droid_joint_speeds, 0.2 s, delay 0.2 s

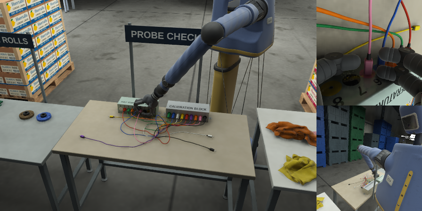R joints -42 96 -85 96 1 -17 -111, -361 -910 40, -55 -27 -79, -70 -36 61, 25, tips 0 -25 159, 15 23 160, -15 22 160. Torso joints 908. Base. Camera 727 -2102 1123, -52 67 -54, 79 61 0

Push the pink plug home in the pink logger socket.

[-0.01, 0.20, -0.05, 0.08, 0.11, 0.21, 0.11, 0.83, 0.000, 0.000, 0.000, 0.000, 0.000, 0.000, 0.000, -0.005, -0.001, -0.001, 0.000, 0.000, 0.00]
